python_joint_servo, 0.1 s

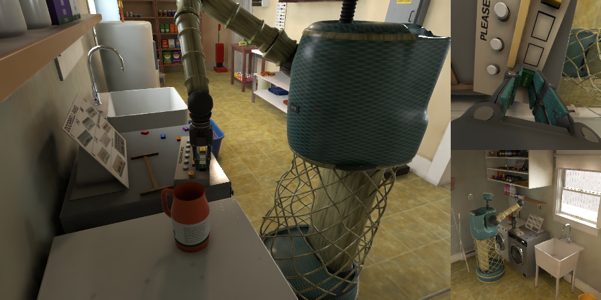R joints 126 18 41 126 103 43 10, 547 -23 60, 0 0 -100, -97 22 0, 23. Torso joints 669. Base. Camera 718 813 573, -26 -84 -47, -96 29 1
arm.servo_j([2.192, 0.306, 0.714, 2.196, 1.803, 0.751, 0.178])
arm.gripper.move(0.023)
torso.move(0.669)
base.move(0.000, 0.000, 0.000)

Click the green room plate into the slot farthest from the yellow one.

arm.servo_j([2.186, 0.300, 0.711, 2.191, 1.802, 0.752, 0.180])
arm.gripper.move(0.000)
